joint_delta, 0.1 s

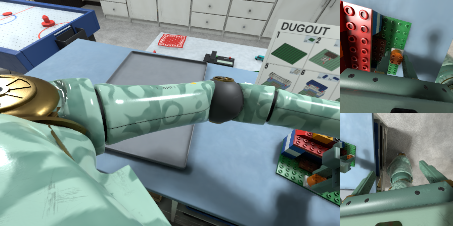R joints 156 75 -96 129 -113 149 -141, 339 -323 296, 0 0 -100, -63 -78 0, 110. L joints 88 -10 -72 64 107 -123 37, 544 -96 37, 0 -1 -100, -96 -28 0, 30. Torso joints 178. Base. Head 50 51. Camera 192 57 443, 41 48 -78, 76 -65 0

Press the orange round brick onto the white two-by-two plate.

R499500500499500499500500 L494500499499491506494471 B500500500
